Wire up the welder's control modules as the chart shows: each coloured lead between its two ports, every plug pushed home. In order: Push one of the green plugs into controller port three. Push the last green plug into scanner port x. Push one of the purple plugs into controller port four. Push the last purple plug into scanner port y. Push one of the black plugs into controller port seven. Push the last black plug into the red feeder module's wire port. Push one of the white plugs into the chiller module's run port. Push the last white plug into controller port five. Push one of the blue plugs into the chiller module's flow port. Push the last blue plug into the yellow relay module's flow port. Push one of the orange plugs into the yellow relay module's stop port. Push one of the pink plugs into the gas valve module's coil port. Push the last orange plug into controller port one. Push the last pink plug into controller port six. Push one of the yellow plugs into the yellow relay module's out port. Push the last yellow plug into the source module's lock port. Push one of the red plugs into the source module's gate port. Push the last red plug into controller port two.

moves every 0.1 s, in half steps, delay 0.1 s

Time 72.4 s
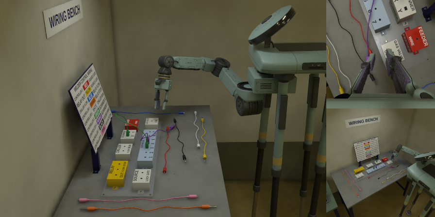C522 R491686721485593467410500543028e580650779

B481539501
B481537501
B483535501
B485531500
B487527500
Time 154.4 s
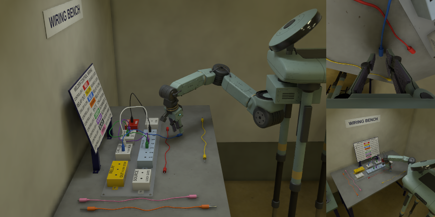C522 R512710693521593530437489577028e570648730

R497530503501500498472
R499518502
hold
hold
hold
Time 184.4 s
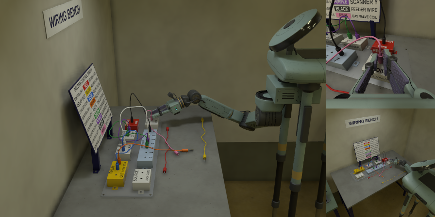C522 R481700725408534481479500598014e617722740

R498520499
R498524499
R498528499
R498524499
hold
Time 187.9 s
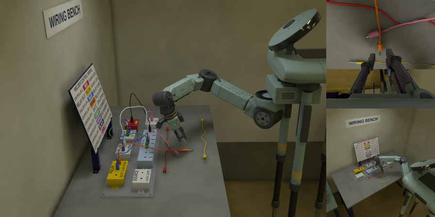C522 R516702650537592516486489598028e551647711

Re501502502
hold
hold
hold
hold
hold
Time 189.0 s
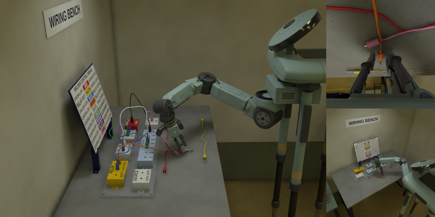C522 R515713651537592514487490599027e550653712

hold
hold
hold
hold
hold
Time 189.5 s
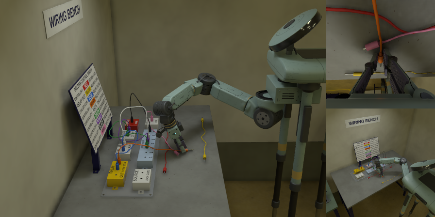C522 R515714651536592515487489599014e550653712

hold
R501476498496500507500
R501446498494498515500
R506422493493498525500
R515416483490498535500
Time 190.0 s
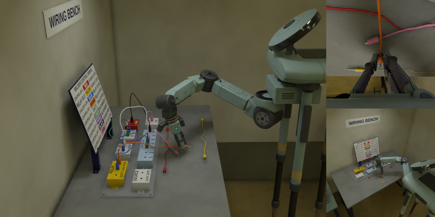C522 R516703650525596511487492599014e555646715

R522420473491498541500e553454532
R527430464491500545500e539482530
R522446450490500549500e519502520
R511462439490498551500e498512506
R490478431489500553500e486508492
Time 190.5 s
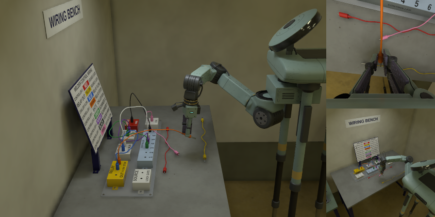C522 R521687640484599503489495599014e564641721

R466492436492500552500e471520484
R439496452491500554500e475522487
R420496467491500554500e488512497
R408496478491500556500e496510501
R404496486491502556500e493516502
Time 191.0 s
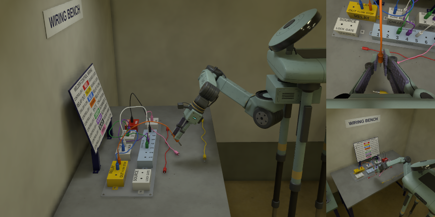C522 R504684626434575496491498600014e558645718

R399496490493502556500
R399500490493502554500
R407518490494500542500
R419534494496500528500
R447544497498500514500
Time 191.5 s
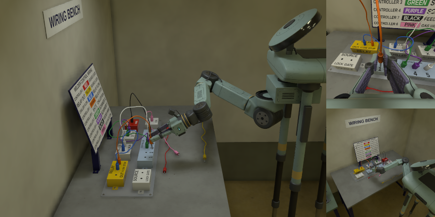C522 R479687623409542493492501600014e552653715

R475544501501500504500
R491528504
hold
R499502502
hold
hold
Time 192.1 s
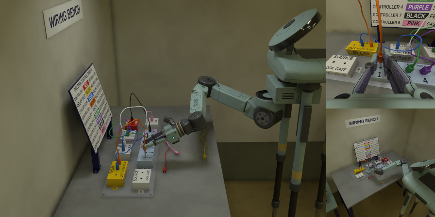C522 R475693623409540493492501600014e551658715

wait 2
R500502500e501494498
R498508499
R498510499
R500512500
R500512500
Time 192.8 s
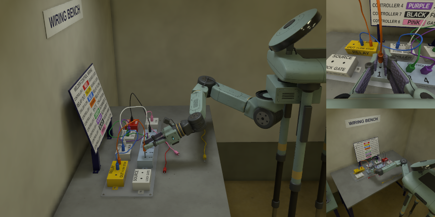C522 R475694623409540493492500600014e550658715

R500512500
R500512500
R500512500
R500512500
R500512500
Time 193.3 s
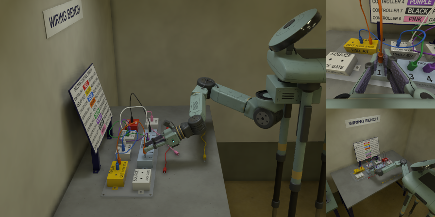C522 R475697623408540493492500600014e550660715

R500514500
R500518500
R499516502
R499518502
R499520502
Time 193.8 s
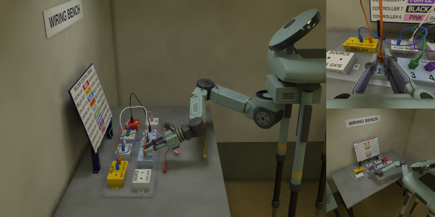C522 R475699623408539493492501600014e549662715

R500524500
R500528500e498502499
R498526501
R498522501
R498522501
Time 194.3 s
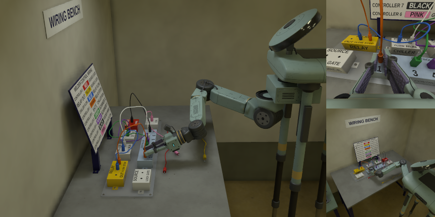C522 R475702623408539493492500600014e549663714

R498526501
hold
hold
hold
R498514501499500496500
R500504500500500500514
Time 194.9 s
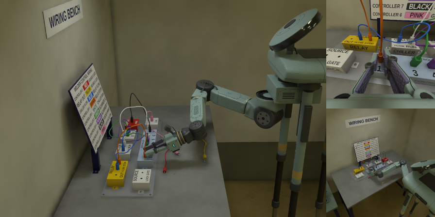C522 R475702623407537493492500600014e549663714

R500502500
hold
hold
hold
hold
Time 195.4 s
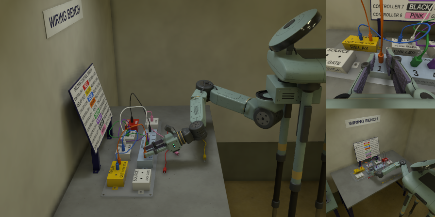C522 R475702622407537493492500600027e549663714

R503500503
R522488504
R545474504e512476508
R559458504
R567446506501502498500
R568434509500506492500
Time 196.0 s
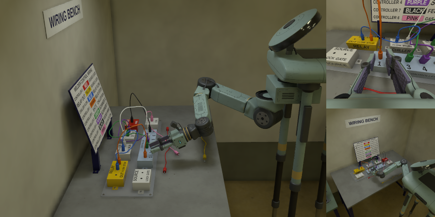C522 R486695624408537493492500600028e553657717

R563424512502512484500e516442494
R545424517504524472500e506436479
R525430522501532461500
R512440522498534456500
R510444524496536455500
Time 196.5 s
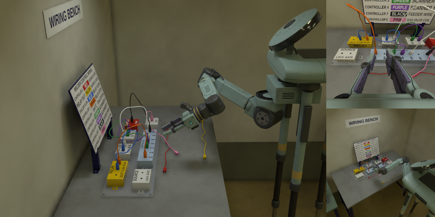C522 R498676628419559509511499599028e554643712

R513452529494536455500
R513466535490536456500
R512484545487536457500
R513502549485536458500e507494504
R513522543482536460500e511494511
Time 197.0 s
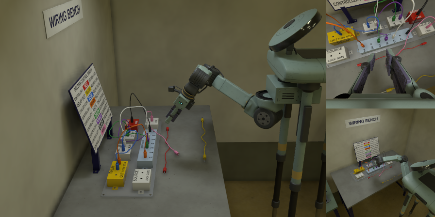C522 R502667637453585523540497592028e553639707

R511534534480538461500e503510513
R508548525477536462500e500516515
R506558516475536464500e503518518
R505560512472536465500
R505558512471536469500
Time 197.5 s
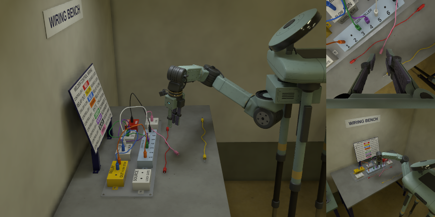C522 R504678645495599513568494573028e554642711

R504560509469536470500e506548537
R504562509466536472500e517540542
R504568509469532477500
R502572507474528482500
R501564504484516491500
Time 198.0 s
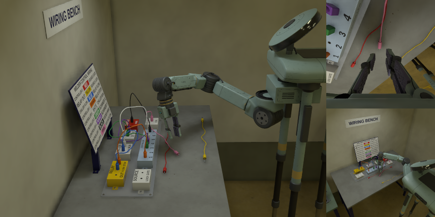C522 R506695648521596481586491550028e556655721

R501550502
R500524500500500500500
R500510500
R500500500
hold
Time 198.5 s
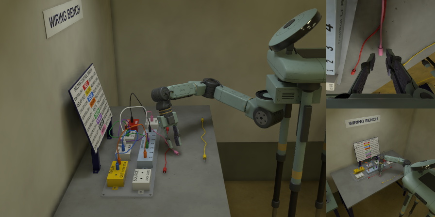C522 R506706649524593473589490544028e558663725

hold
hold
hold
R500518500498500499500
R502536501
R504538501
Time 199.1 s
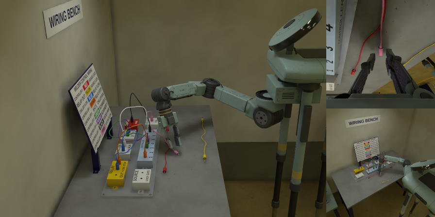C522 R506707648524593472589490544028e558664725

R504530501500500500472
R501516502
R499506502
hold
hold
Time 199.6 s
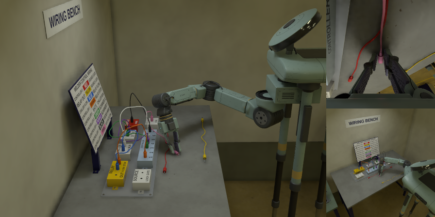C522 R506714649524593472589490544015e558667726

hold
hold
hold
R500472500505498504500
R502444501512496510500
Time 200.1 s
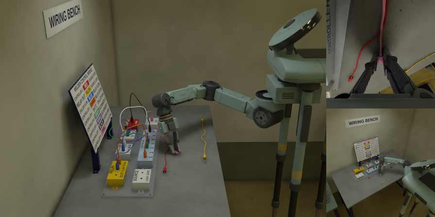C522 R506713649524593472589490544014e558665726

R515432506520490516500
R529436514528482520500
R542454520529476521500
R550468522529470521500e529452506
R550478529531466523500e534462512
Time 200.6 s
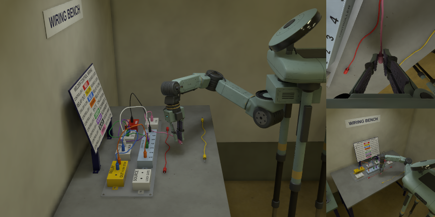C522 R512698652511599494584494554014e562651725

R545480533528466527500
R535482545527464528500
R522484554527464530500
R501488556526464534500
R480490555523466536500
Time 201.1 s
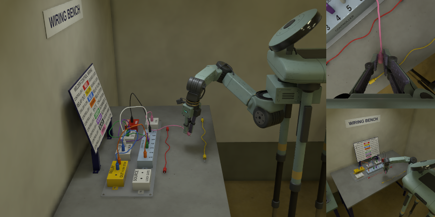C522 R523693663481596519563497578014e575642731

R460492545519466536500
R445492532516464538500
R435492525515464542500
R428492519513464543500
R425492516508464544500
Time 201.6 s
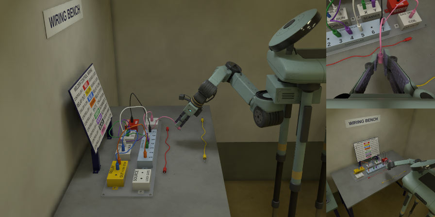C522 R509690674438575522531499595014e591650742

R425494516504464545500
R423494516502464546500
R423496516500466544500
R422514511498474535500
R426534506497480526500e496586505
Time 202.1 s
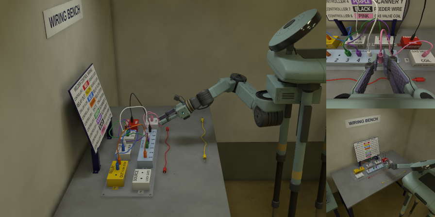C522 R490689678411546501502501600014e600668749

R450544500
R477542500
R492528500498500501500
hold
hold
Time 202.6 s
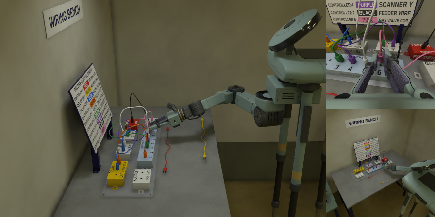C522 R479698679407535492492502600014e598684749

hold
hold
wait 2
R498504499
R498508499
R498510499
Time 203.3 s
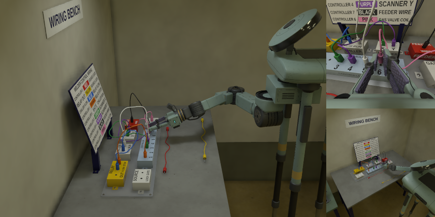C522 R479698679407535492492502600014e598684749

R500510500
R500510500
R500510500
R500514500
R500516500
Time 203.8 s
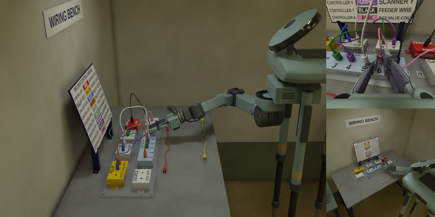C522 R479700679406534492492502600014e598687749

R500520500
R500522500
R498526499e498498499
R498526499e496494499
R498524499e498502499
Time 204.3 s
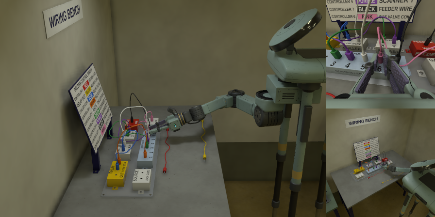C522 R479702679406533492492502600014e599689749

Re498504499
hold
hold
R498514499499500496500
R498504499501500498514
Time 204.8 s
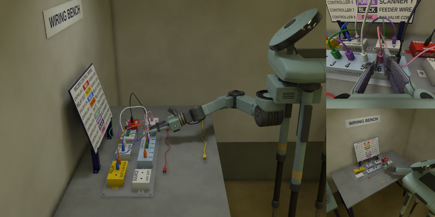C522 R479702679405532492492502600014e599690748

R498502499
hold
hold
hold
hold
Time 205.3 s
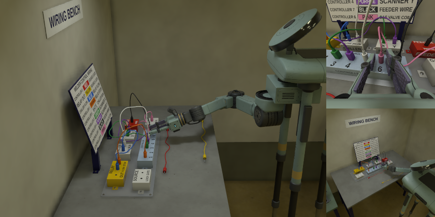C522 R479702678406532492492501600028e599690748

R503500503
R526488505
R551472504498502499500e535478508
R564462495500512492500e518448509
R568466486502522478500e477422500
R557482475501532467500e428410482
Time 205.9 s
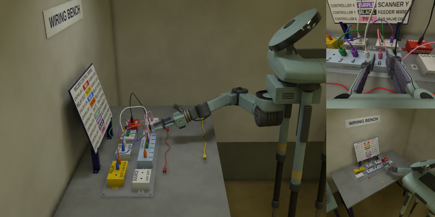C522 R490696679407537498499502600028e602679750

R547498467499540460500
R543502466497544460500
R543502464493546459500e383428436
R543502464491544460500e409416433
R544502462487544459500e434404432
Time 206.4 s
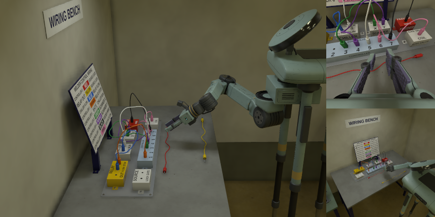C522 R502695671428565524532500595028e579663740

R546502463484546460500e449422438
R544502462481546464500e453458447
R544502462477546464500e459486461
R544502462474544468500e481476472
R544502461471546469500e489480480
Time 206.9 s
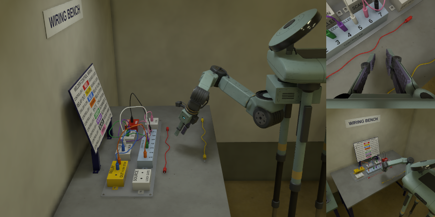C522 R516696660473591532571496570028e564645724

R542502462470546473500
R542502460466546474500
R542502462465544478500
R540502461464544481500
R541502459461546483500
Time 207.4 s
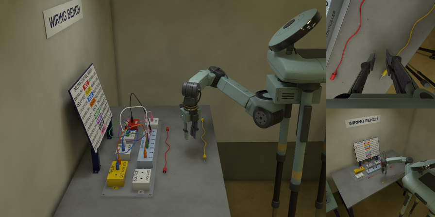C522 R527697650504600508593494537028e565649726

R540500461462546487500
R538502461461546491500
R535512464462542494500
R530524467466538495500
R518536480478522498500e528548527
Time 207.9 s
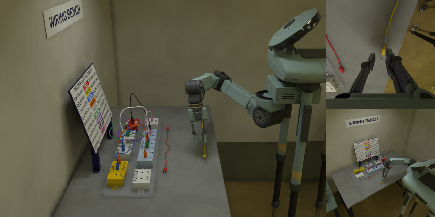C522 R537698640509596473600491502028e573657735

R508544494490508499500e514542516
R502530499e504526507
hold
R500500500
hold
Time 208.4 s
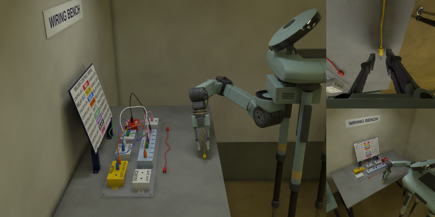C522 R539705638507593463599490492028e576666739

hold
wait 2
R503520497502500501500
R504538493
R504542495502502501500
R504534499500502500472
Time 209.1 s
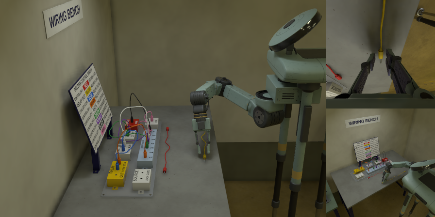C522 R540712637506593464599490492028e576667739

R502518499
R500506500500500500500
hold
hold
hold
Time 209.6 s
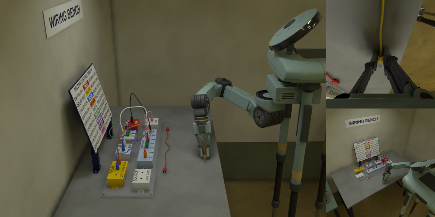C522 R541714637507593464599489491014e576668740

hold
hold
R498474499508500502500
R497444497515496504500
R492426477522488504500e450420449
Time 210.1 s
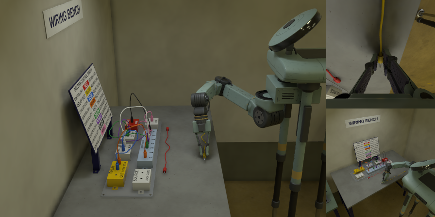C522 R540710637506594467599491491014e575666739

R484424454526478505500e427416421
R476432429527468508500e413420396
R471442411524460511500e412430378
R468448400518456511500e422446372
R467448395514452510500e435458369
